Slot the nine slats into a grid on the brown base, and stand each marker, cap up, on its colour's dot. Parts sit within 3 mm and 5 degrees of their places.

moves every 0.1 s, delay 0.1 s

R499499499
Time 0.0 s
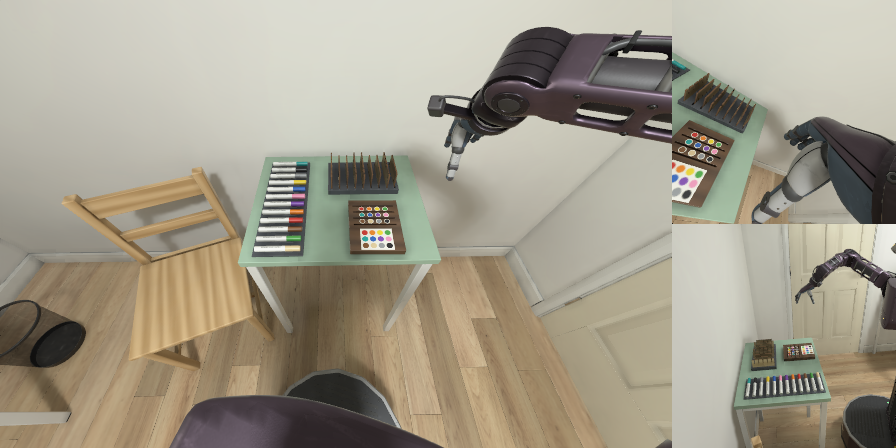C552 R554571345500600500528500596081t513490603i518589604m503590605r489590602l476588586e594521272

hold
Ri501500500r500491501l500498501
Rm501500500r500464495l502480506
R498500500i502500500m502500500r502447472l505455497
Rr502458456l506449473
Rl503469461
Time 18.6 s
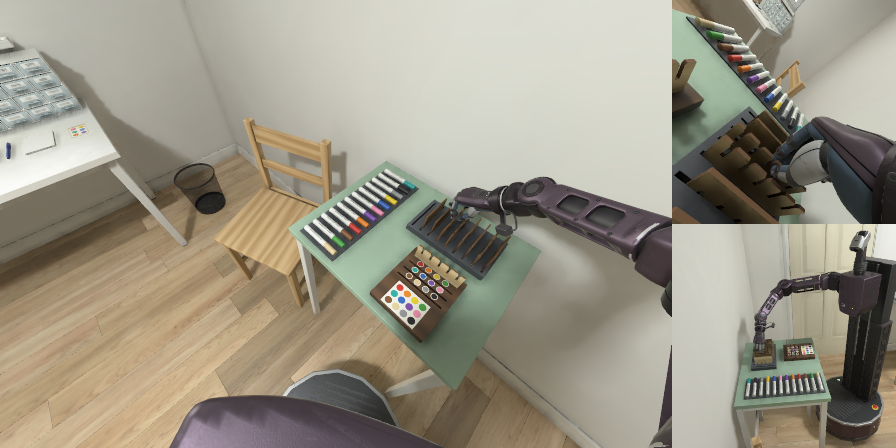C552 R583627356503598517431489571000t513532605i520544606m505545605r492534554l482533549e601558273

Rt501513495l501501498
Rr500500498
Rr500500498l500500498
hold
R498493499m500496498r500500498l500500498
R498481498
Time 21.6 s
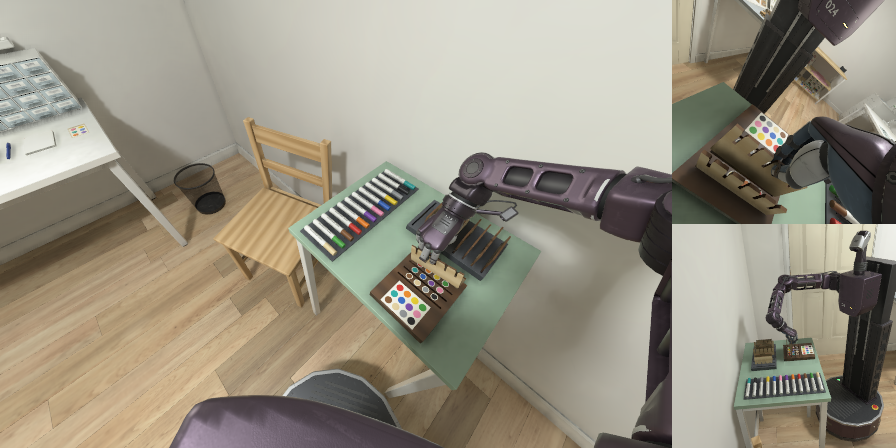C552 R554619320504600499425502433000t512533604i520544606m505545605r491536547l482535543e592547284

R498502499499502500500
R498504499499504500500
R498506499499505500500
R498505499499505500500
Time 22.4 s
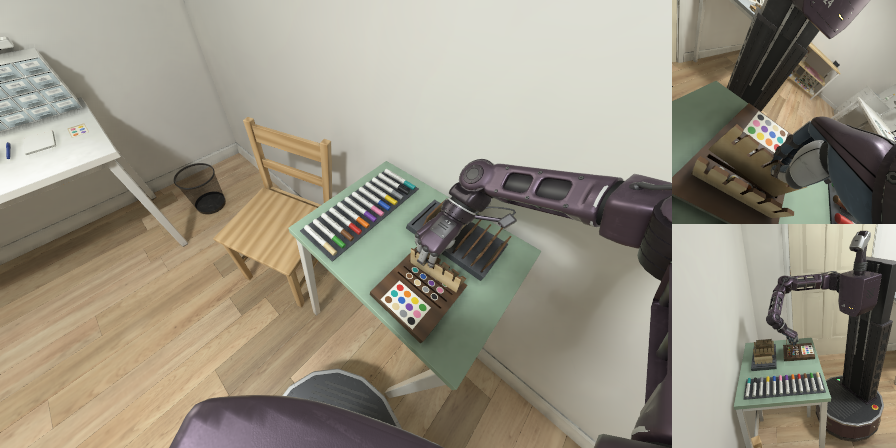C552 R554622318503600497421500439000t513532604i521543605m506545605r491536547l482535543e593549283

R500501497499500501500
R502501500498500503500
R503501503498500505500
R504501504498500506500
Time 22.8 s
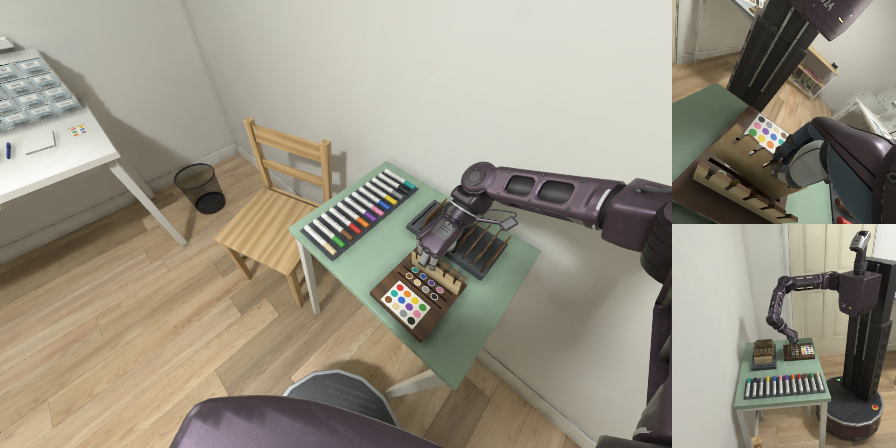C552 R555622318501600495421498439000t513532604i521543605m506545605r491536547l482535543e593550282

R504502504498500506500
R502503504500499507500
R500503504502499508500
R500504502504500507500
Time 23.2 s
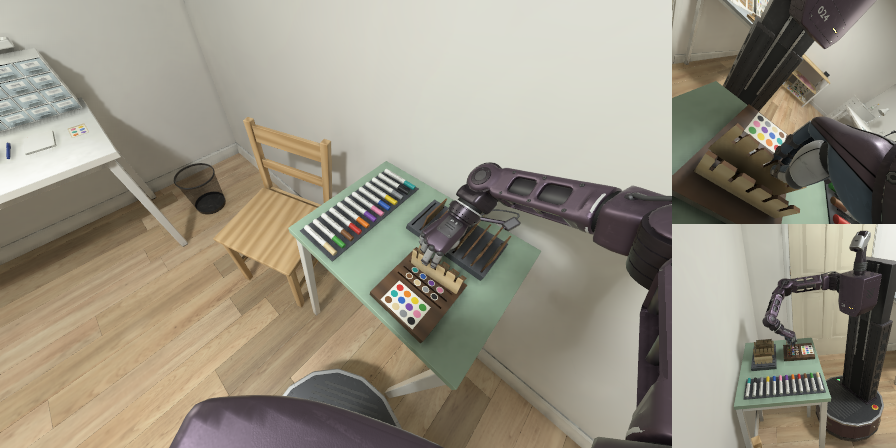C552 R556623319492599494422490438000t513532604i521543605m506545605r491536547l482535543e593553282

R501504500505500506500
R501505497505500505500e507502493
R501505497504500504500
R501505497
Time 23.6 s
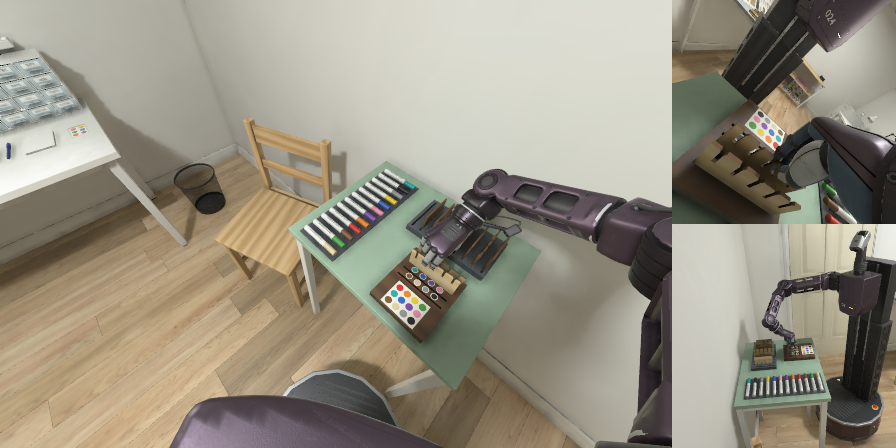C552 R556626320483599500423487438000t513532604i521543605m506545605r491536547l482535543e595556280

R500505498
hold
R499501499
hold
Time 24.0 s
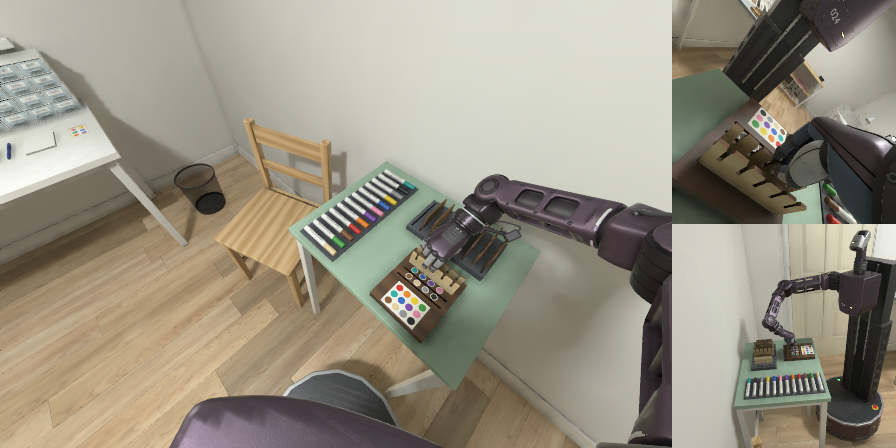C552 R556627319483599500423487437000t513532604i521543605m506545605r491536547l482535543e596557280

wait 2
Rt503510496i498493497m499496498
Rt501503499i499498499m500499499
Rt500499500i500501500m500501500
Rt500497500i500503500m500503500
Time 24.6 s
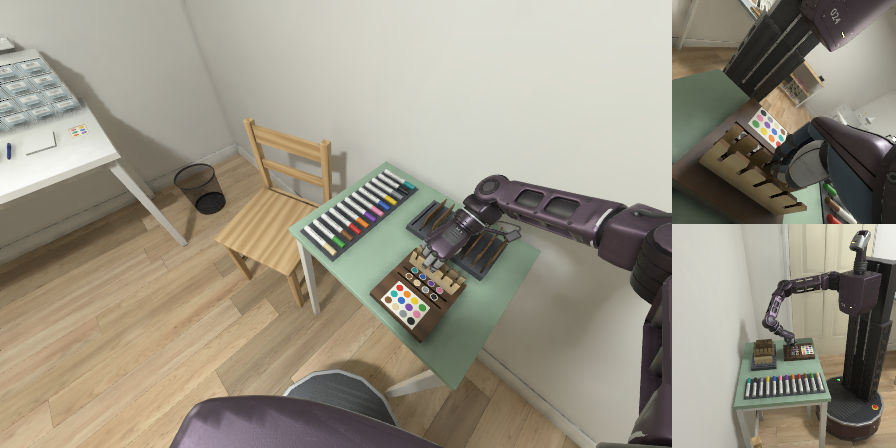C552 R557627319483599500423487438001t513531604i521544605m505546605r491536547l482535543e596557280

Rt500495500i500505500m500505500
hold
Rt500499500i500506500r500500501l500499502
Ri500504500r500500503l500498502
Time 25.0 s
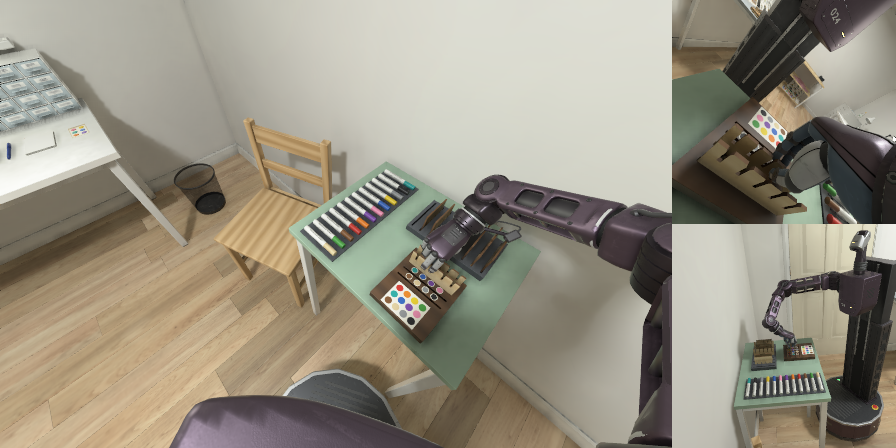C552 R556627319483599500423487437009t513527604i521548605m505550605r491536547l482535543e596557280

hold
Rr500500503l501499503
Ri499500500m500501500r500500503
Rt499499500r500498503l500500503
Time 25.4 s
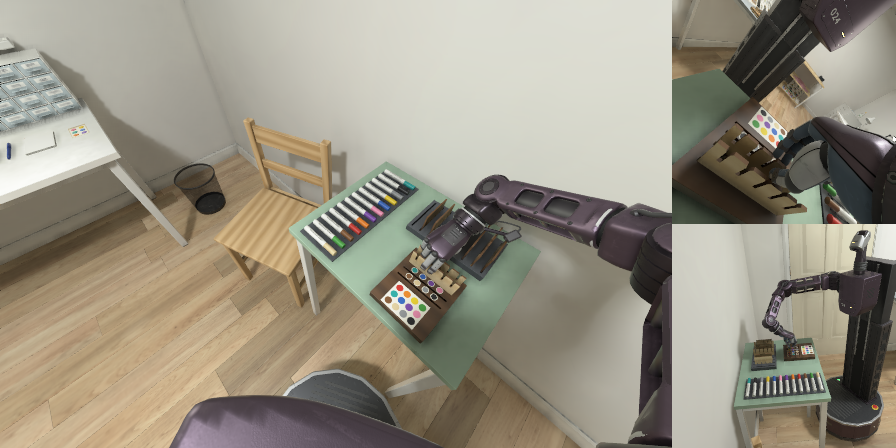C552 R556627319483599500423487437011t513528604i521552605m506551605r491535550l482533545e596557280

Rr500498503l500500502
Rr500499503
R499493500500501500500l500500501
R500481501500503500500
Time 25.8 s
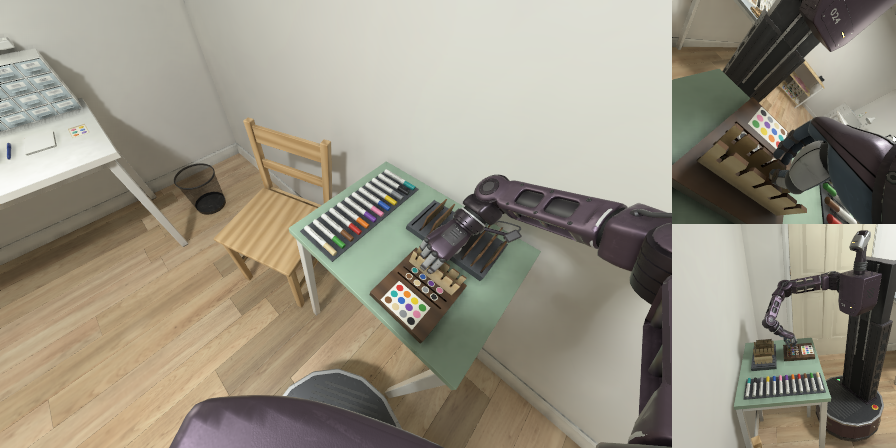C552 R556627319483599500423487437012t512527604i520552605m506552605r492534554l482533548e596557280

R506476506501510500500l501500501
R514481514501521499500
R521491521501530499500t500503500i500498500m500499500e512495487
R524496525500535499500t501507498i499496499m500497499r500500499l500500499
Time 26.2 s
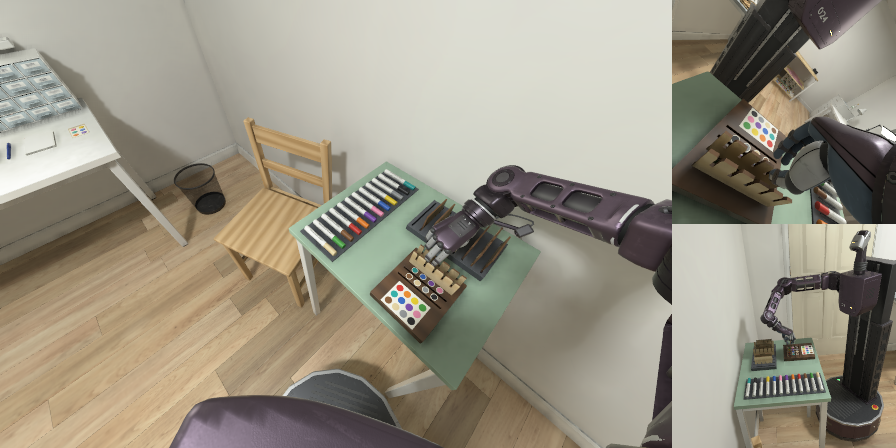C552 R559621322483599503416488447012t512527604i520552605m506552605r492534555l482533550e599554277

R524497526501536500500t500502499i500498499m500499500r500499500l500499500
R524496526501536500500t500498501i500501500m500500501r500500501
R524496525501535499500r500500501l500500501
R524496525501535499500t500498501
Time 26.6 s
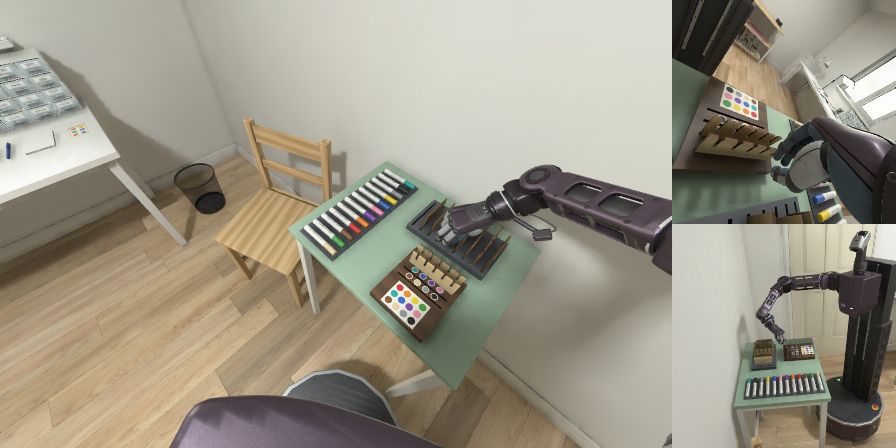C552 R568619331487599510401488490008t513530604i520549605m506550605r492533555l482532549e603553272

R524496526501535499500
R524496526502536499500
R524496526502536499500
R523497525501535499500
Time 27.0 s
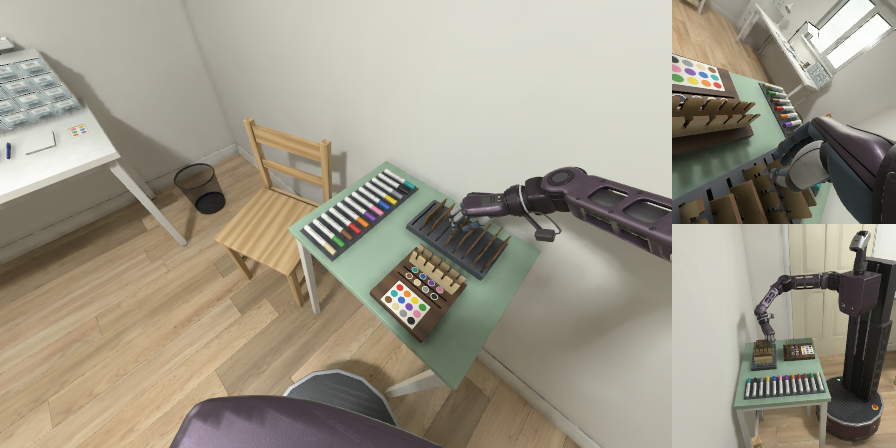C552 R578618342494599515407489535010t513528605i520551605m506551606r492534556l482533550e605553268

R520502522501530499500
R514512516501522499500
R507516509501513499500
hold
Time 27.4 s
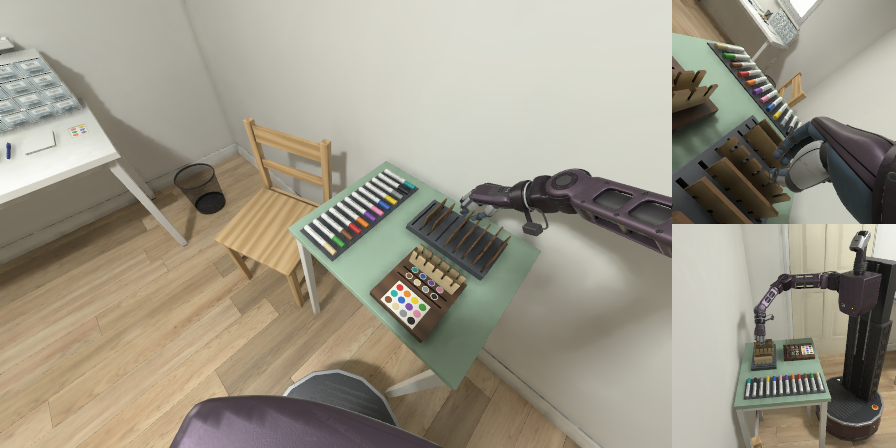C552 R587620351501599517429489569010t513528605i520551605m506551606r492534556l482533550e605553268

hold
hold
R499499499
R499501500
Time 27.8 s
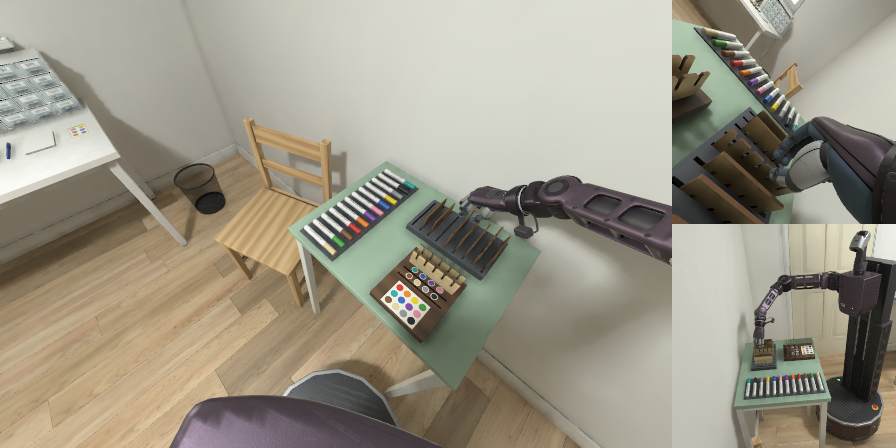C552 R587621351502598518431489571010t513528605i520551605m506551606r492534556l482533550e605553268

R499510500e500514498
R499517500499501499500e499519499
R499516499e499517500
Re499506501
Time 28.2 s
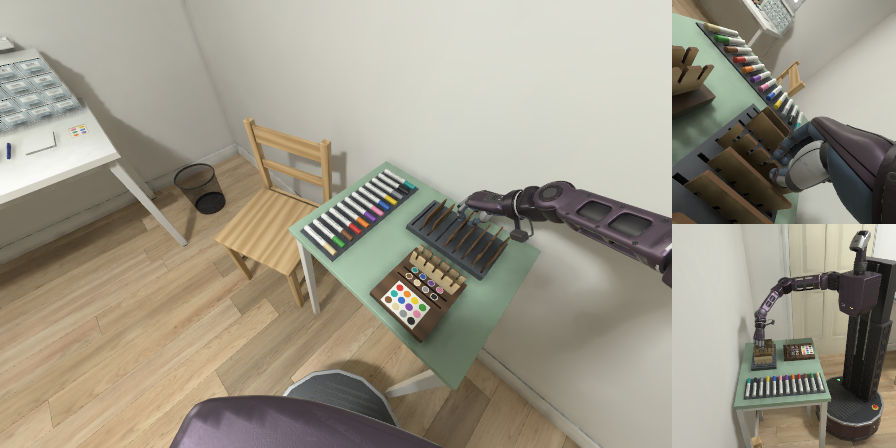C552 R587626351503599517431490572010t513528605i520551605m506551606r492534556l482533550e605557268

hold
Rt500506500i500496500m500494500
R499499499
Rt500506500i500495500m500494500
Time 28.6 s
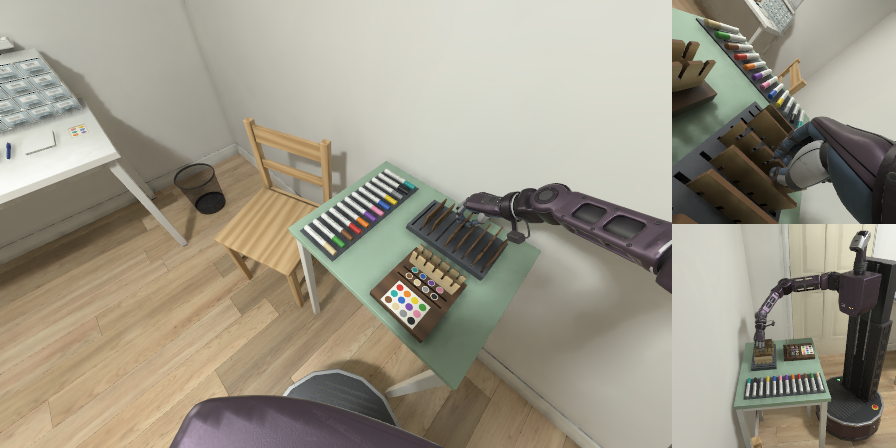C552 R587627351503599517431490572003t513531605i520548605m506547606r492534556l482533550e605558269

Rt500503500i500495500m500498499
Rt500500499i500495500
Rt500506498i500499499m499496498r500500499
Rt501512496i499498498m499494498r500500498l500500499
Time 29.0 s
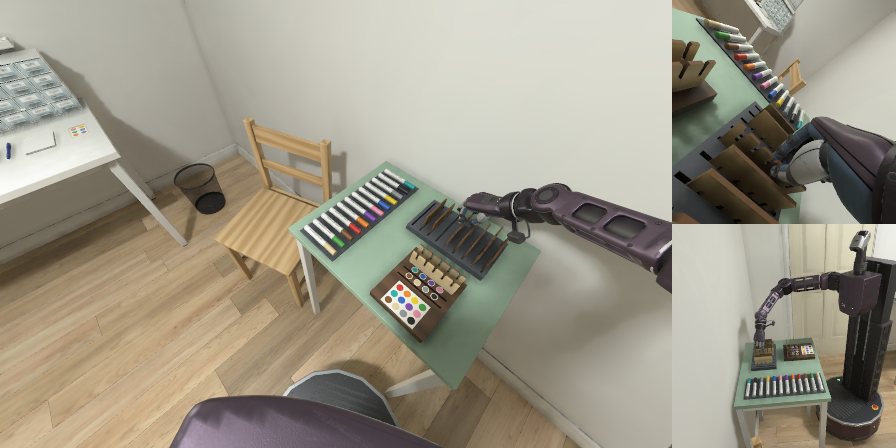C552 R587627351503599517431490572002t513531605i520545606m506546605r492534556l482533550e605558269

Rt502517494i499496497m499493497r500500497l501500498
Ri498494497m499492496
Rr500500498l501500498
Rr500500498l500500498
Ri499494498m500492496r500500498
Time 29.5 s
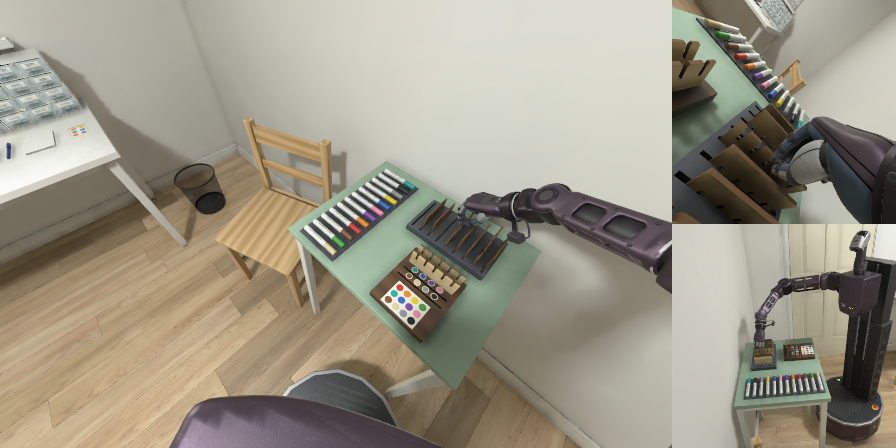C552 R587627351503599517431490572000t512534605i519546605m504545606r492534552l482533547e605558269

Rr500500498l500500498
hold
R499493499t502514495r500500498l500501498
R499482499
R495469495
R488459490r500501498l500501499
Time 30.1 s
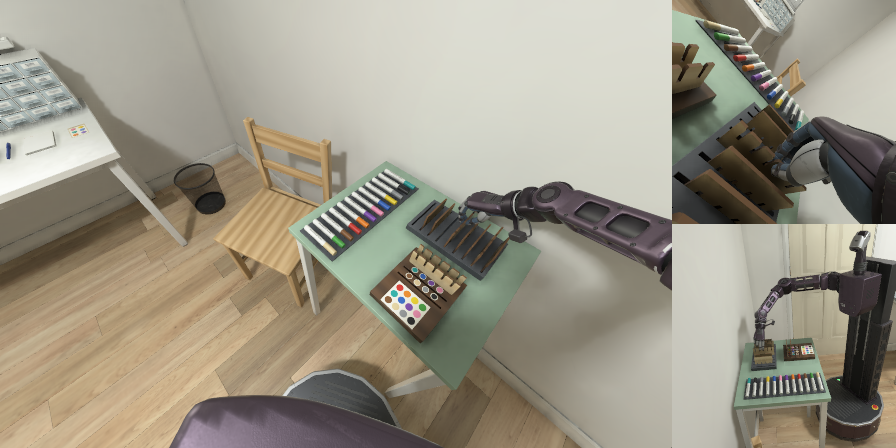C552 R587625351503599517431490572000t512533605i519545605m505545606r492533549l482534545e605557268

R481458483500495500500e508467486
R476464478499487499500
R474475475497478498500
R474486476496471498500t501514495r500501499l500500499
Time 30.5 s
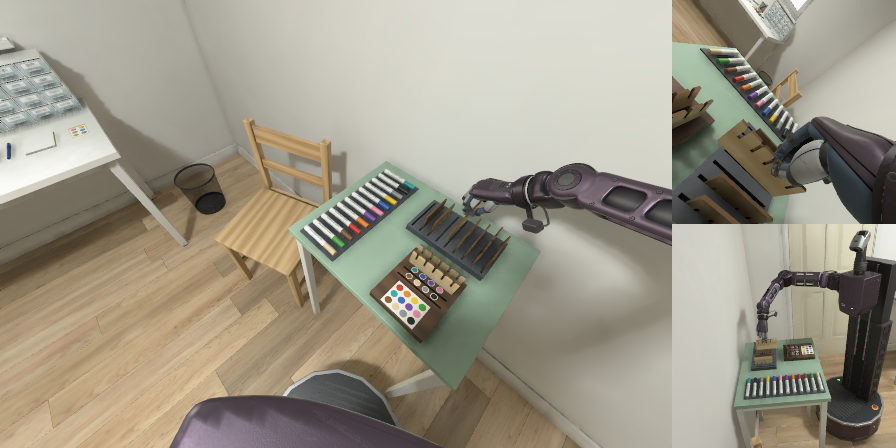C552 R582611346503599517427490568000t513534605i520546605m505545606r492534548l482535544e608546263

R475493477495467498500
R475497477495466498500
R475498477495466497500e493501512
R474498477495466497500e491497514
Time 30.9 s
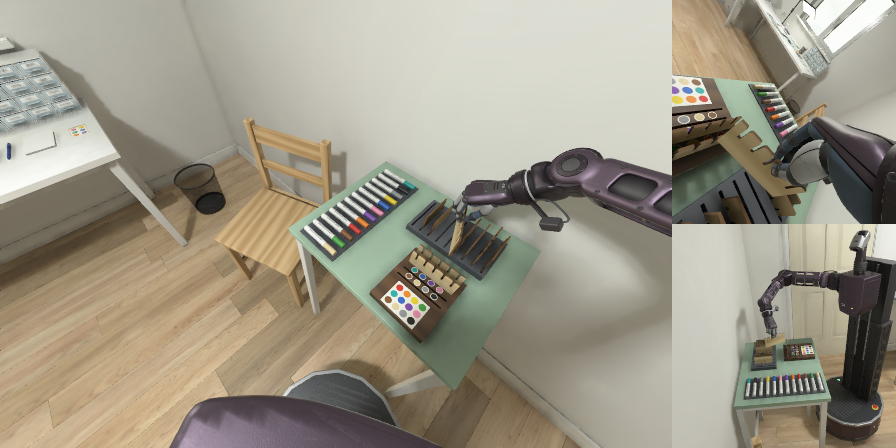C552 R573607337500599512406496535000t512534605i520546605m505545606r492535547l482535543e608546264

R474497477495466497500e490497515
R474497477495466498500e489497516
R475498477495466498500
R474498477495466498500
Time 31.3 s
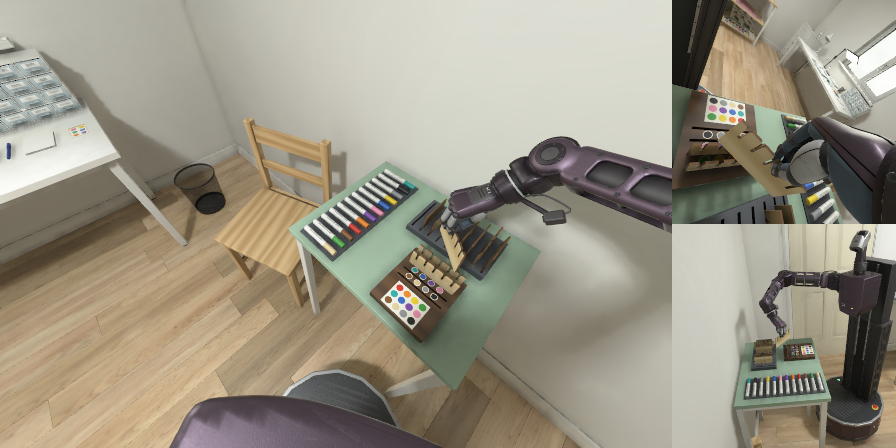C552 R564606329500600507400501493000t512534605i520546605m505545606r492535547l482535543e604545269

R474498477495466497500e485498519
R474498477495466497500e482488519
R478507480496470498500e482492519
R483524484497478498500e485505517
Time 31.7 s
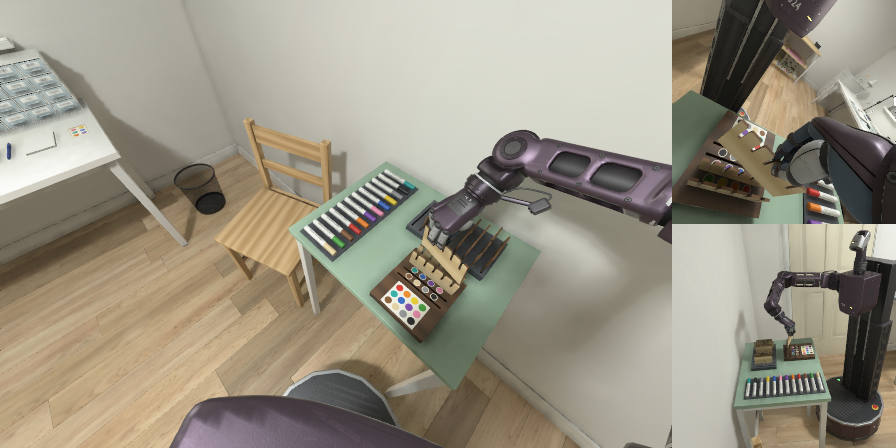C552 R555606320502600501413502451000t512534605i520546605m505545606r492535547l482535543e599544276

R489535490498487499500e489517514
R495537495499494499500
R498527498
R499513499
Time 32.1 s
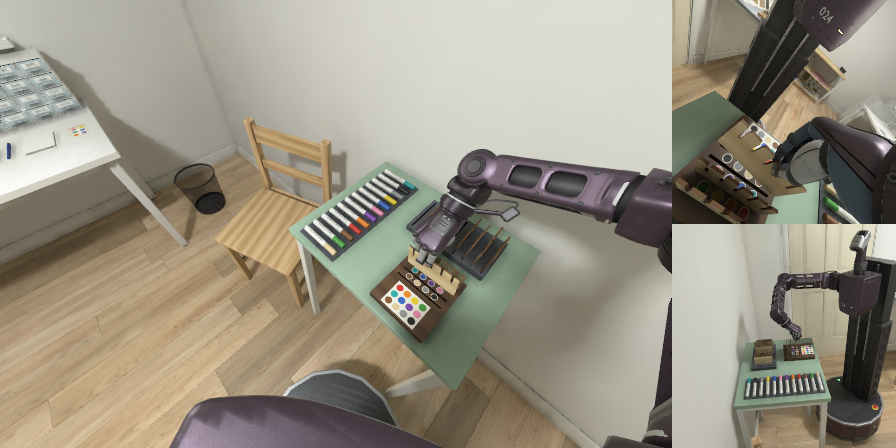C552 R550618315504600499426502433000t512534605i520546605m505545606r492535547l482535543e594549282

hold
hold
R499500500
R498502500501498499500
R498504500502497499500
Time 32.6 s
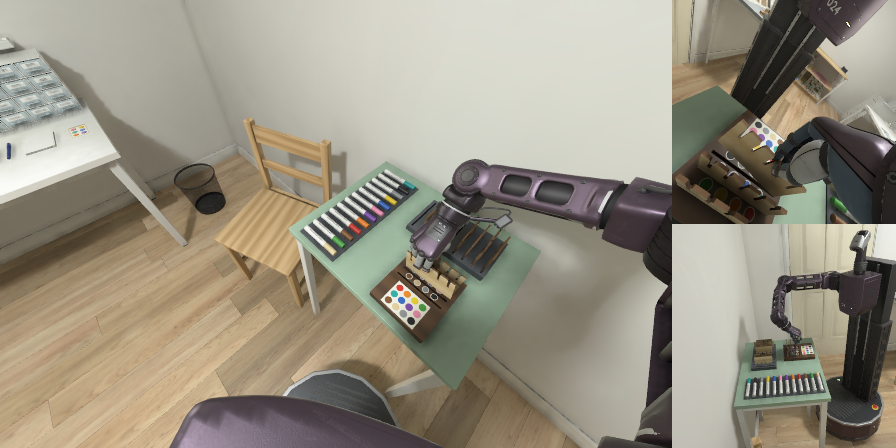C552 R550620315504600499426502433000t512534605i520546605m505545606r492535547l482535543e594550282

R497505499502495498500
R498505498502496498500
R498504496
R499502494
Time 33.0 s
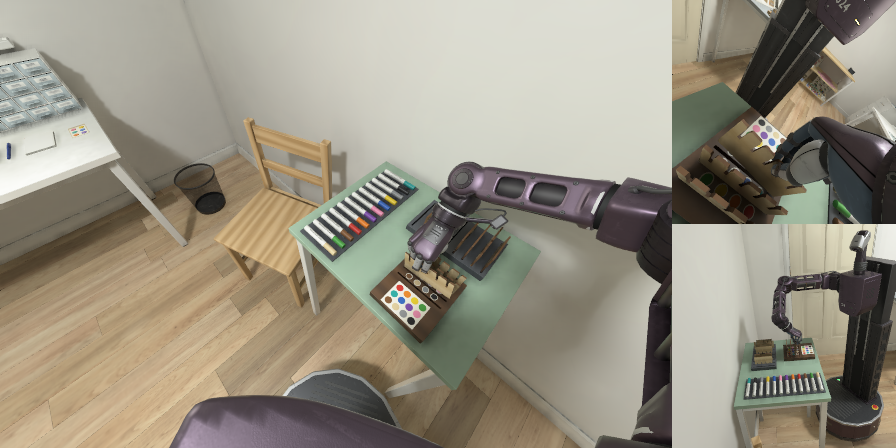C552 R550622315506600502430506429000t512534605i520546605m505545606r492535547l482535543e593550282

R499501493
R499501494t500514494i499493497m500493497r499501500
R500501498499500502500
R502501501498500504500
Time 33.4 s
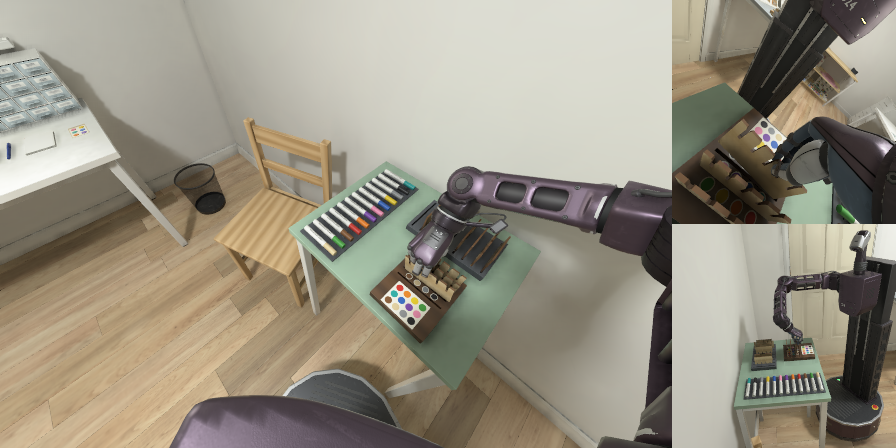C552 R550622313506600502430506429000t512534605i520546605m506545606r491536547l481535543e594550282

R504501504498500506500
R504502504498500506500
R503502505499500506500
R501503504501500507500
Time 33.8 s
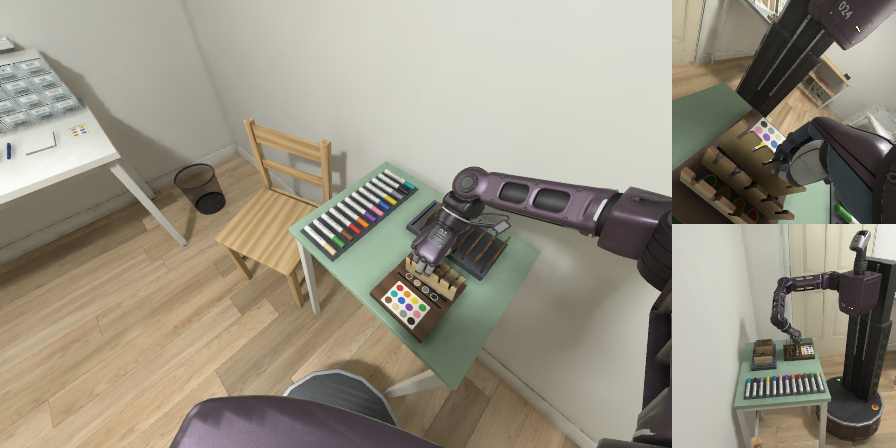C552 R551623315499600499429499429000t512534604i520545605m506545606r491536547l481535543e594553281

R500504504503499508500e502505498
R500504501504499507500e505505495
R501505498505500505500e507503493
R501505497505500504500
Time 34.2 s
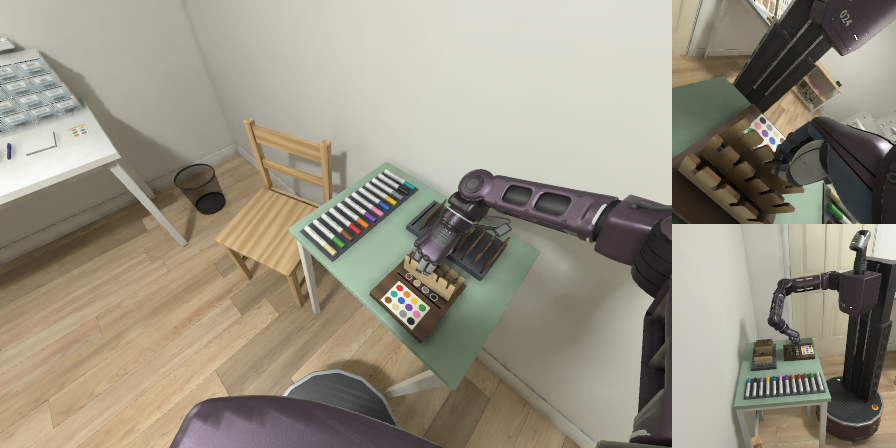C552 R551625316490600502430494428000t512533604i520545605m506545606r491536547l481535543e595555280

R501505497504500503500
R501506497502500502500
hold
hold
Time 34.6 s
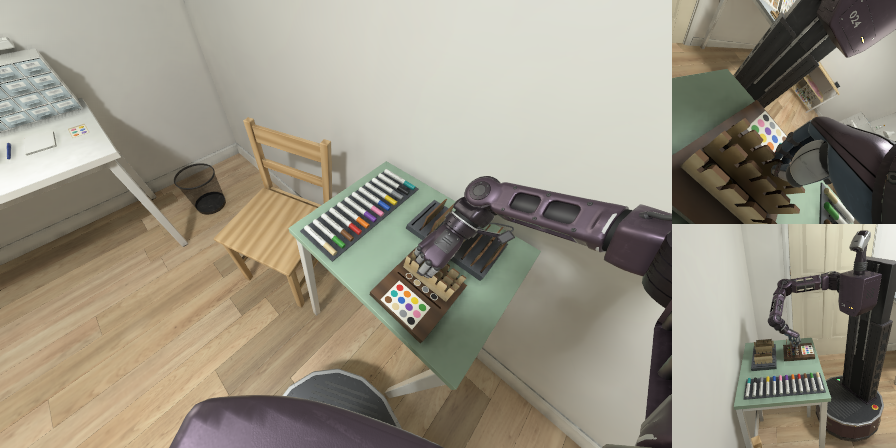C552 R552627315486599507430495428000t512533604i520545605m506545606r491536547l481535543e598557277

R499500500
hold
hold
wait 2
R499501500
